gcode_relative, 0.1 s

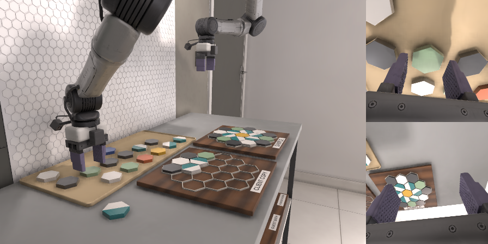R 230 -230 266, 0 0 -100, 0 -100 0, 94. L 294 399 39, 0 0 -100, -5 -100 0, 57. Base. Camera -243 872 309, 46 -86 -23, -88 -47 0

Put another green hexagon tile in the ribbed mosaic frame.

T2 G91 G1 X-0.3 Y-0.2 Z-5.0
